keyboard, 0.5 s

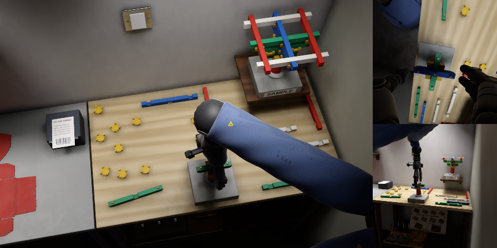R 63 1173 481, 0 100 2, -29 -2 96, 118, tips 0 -71 177, 15 69 178, -15 70 178. Base. Camera 1343, -1 88 47, 100 1 0

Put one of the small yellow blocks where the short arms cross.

> a42 r10 w4 q7 x23 thumb 0 14 0 index 0 -12 0 middle 0 -14 0
